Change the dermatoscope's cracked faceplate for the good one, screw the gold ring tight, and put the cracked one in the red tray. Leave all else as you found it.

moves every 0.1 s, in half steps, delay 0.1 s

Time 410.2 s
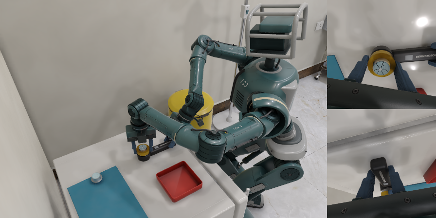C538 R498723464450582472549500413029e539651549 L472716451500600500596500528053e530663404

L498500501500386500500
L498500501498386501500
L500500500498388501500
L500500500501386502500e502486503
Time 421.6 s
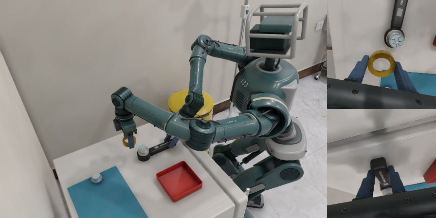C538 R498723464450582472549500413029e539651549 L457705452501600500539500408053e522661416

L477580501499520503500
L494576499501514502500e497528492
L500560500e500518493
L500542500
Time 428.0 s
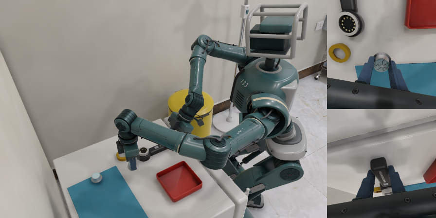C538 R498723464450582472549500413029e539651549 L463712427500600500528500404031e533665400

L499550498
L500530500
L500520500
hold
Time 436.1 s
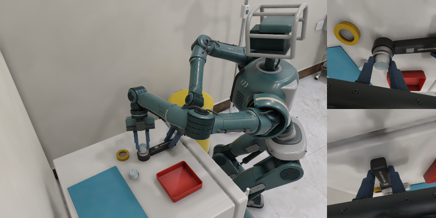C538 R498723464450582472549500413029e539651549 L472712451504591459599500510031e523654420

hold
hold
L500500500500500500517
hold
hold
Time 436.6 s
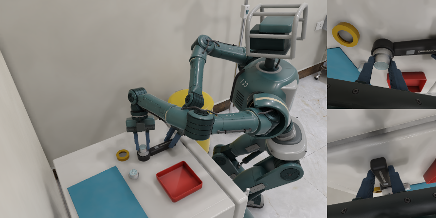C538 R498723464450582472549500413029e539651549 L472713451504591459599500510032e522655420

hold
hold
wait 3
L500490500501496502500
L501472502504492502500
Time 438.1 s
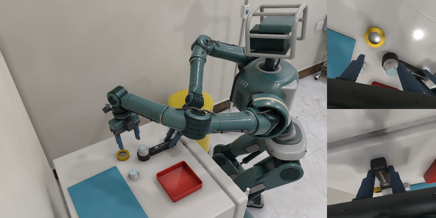C538 R498723464450582472549500413029e539651549 L457707453509599492570500571070e520657423

L467508501507466514500
L484502501503484508500
L496502501
hold
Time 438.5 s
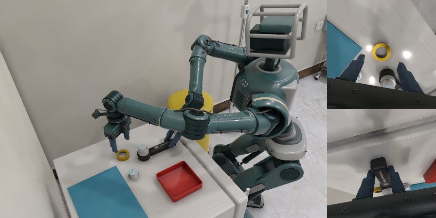C538 R498723464450582472549500413029e539651549 L450709453500600500549500587070e519658424

hold
L500516500500482500500
L499532498500462500500
L499544498500448500500
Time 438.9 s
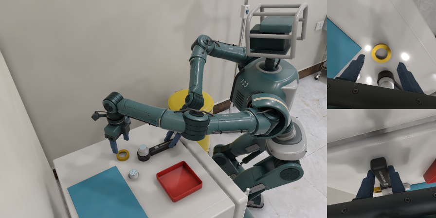C538 R498723464450582472549500413029e539651549 L450711453500600500540500592070e519659423

L498548501500446500500
L500548500500462500500
L500542500500480500500
L500530500
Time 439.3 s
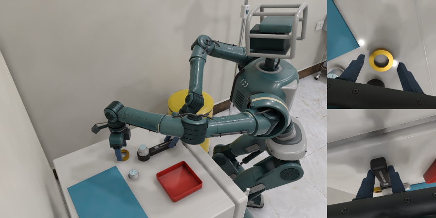C538 R498723464450582472549500413029e539651549 L450721453500600500509500600070e519662422

L500520500500498500472
hold
hold
L500500500
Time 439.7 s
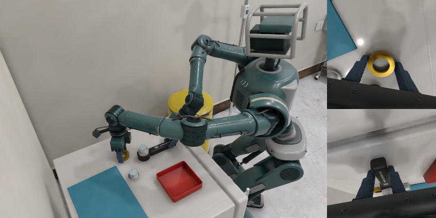C538 R498723464450582472549500413029e539651549 L450725453500600500507500600054e518664422

hold
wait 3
L500480500
L500460500
L500440500500496500500
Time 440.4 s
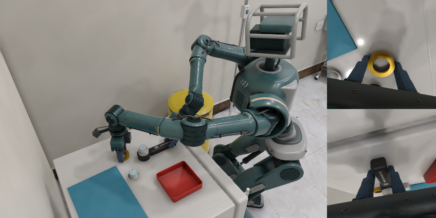C538 R498723464450582472549500413029e539651549 L450723453500600500507500600053e518664422

L500434500500486500500
L506434501500464500500
L514438500500442500500
L532454498500432500500e523468477
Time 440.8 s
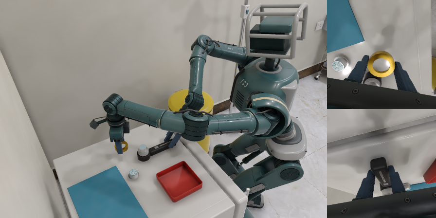C538 R498723464450582472549500413029e539651549 L450710453500600500494500600053e519658423

L548472496500430500500e534468460
L560486496500430500500
L563496496500430500500
L563506496500430500500
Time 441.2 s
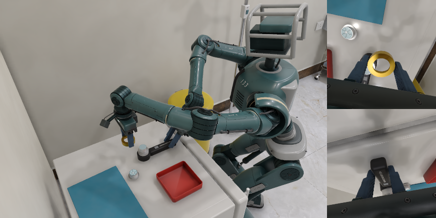C538 R498723464450582472549500413029e539651549 L459703452500600500445500584053e526652416

L557516495502434499500
L539524498502446499500
L519528499502460499500
L506520501499478498500
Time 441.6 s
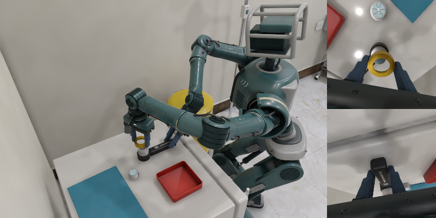C538 R498723464450582472549500413029e539651549 L471706451500600500413500550053e532652407

hold
L500500500500500500500
hold
L500502500
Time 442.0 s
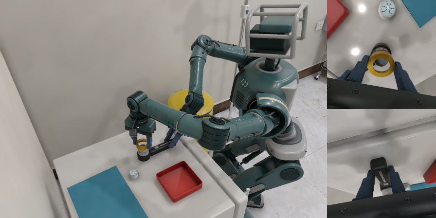C538 R498723464450582472549500413029e539651549 L472708451500600500409500541053e532652406

L500508500
L502514499
L501520497
L499524498
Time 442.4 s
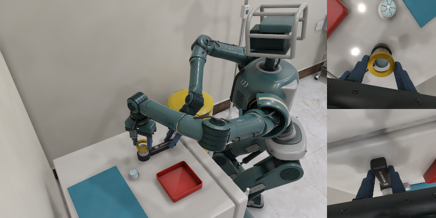C538 R498723464450582472549500413029e539651549 L472710451500600500409500541053e532653406

L500522500
L500516500500504500500
L500510500500522500500
L498508501500548500500e498502501
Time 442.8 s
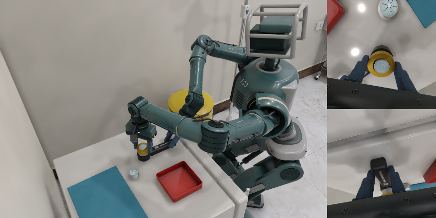C538 R498723464450582472549500413029e539651549 L472714451500600500409500542053e532655405

L498506501500580500500e500502500
L500504500500606500500
L500504500500618500500
L500506500500620500500
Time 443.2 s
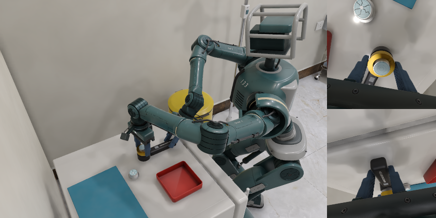C538 R498723464450582472549500413029e539651549 L472716451500600500445500583053e532656405

L500506500500618500500
L499506498500620500500e499506498
L499506498500620500500
L499506498499620498500
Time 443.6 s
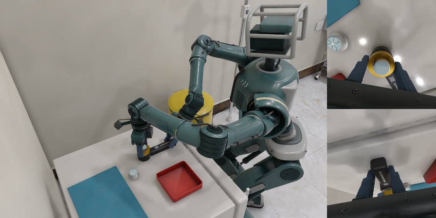C538 R498723464450582472549500413029e539651549 L472716451500600500531500595053e531658405

L499506498499618498500
L499506498500620500500
L499506498500620500500e499506498
L499506498500620500500
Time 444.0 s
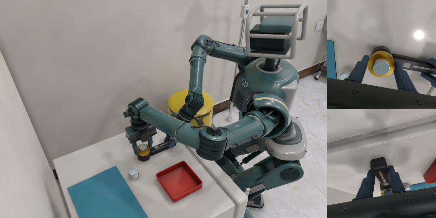C538 R498723464450582472549500413029e539651549 L472716452500600500593500536053e531661404

L499506498500620500500
L499506498500620500500
L499506498500620500500e497502502
L499506498497618499500
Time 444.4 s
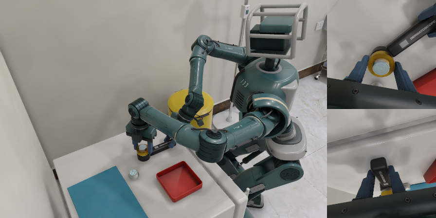C538 R498723464450582472549500413029e539651549 L472716452500600501586500450053e531663404

L497506499497620499500
L499506498499620498500
L499506498500620500500
L499506498500610500500
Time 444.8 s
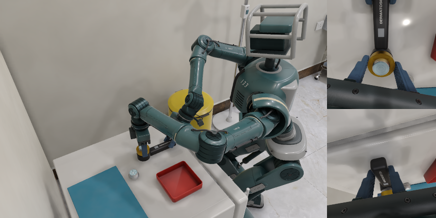C538 R498723464450582472548500412029e539651549 L472716452500600500515500401053e530664403

L499506498499570498500
Le498494504
hold
L500504500498500501500
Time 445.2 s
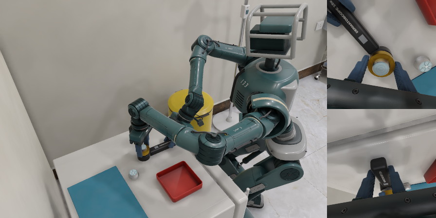C538 R498723464450582472548500412029e539651549 L472716452500600500462501407053e530664403

hold
hold
L500500500500500500500
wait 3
L500502500500488500510
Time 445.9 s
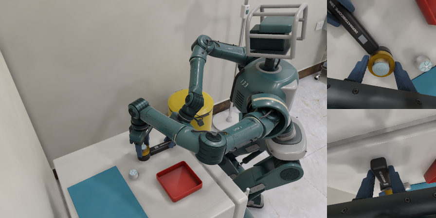C538 R498723464450582472548500412029e539651549 L472716452500600500462500408053e530664403

L499504498500474500509
L497504499500440500500
L497500499500406500500
L498496501500392500500e501492502
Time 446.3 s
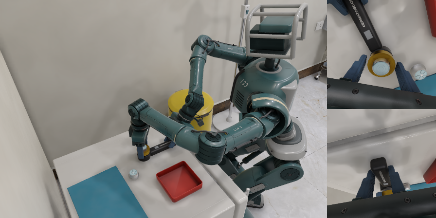C538 R498723464450582472549500413029e539651549 L472716451500600500494500400062e530664403

L500496500500388500500
L500498500500386500500
L500500500500386500500e503492501
L500500500500388500500
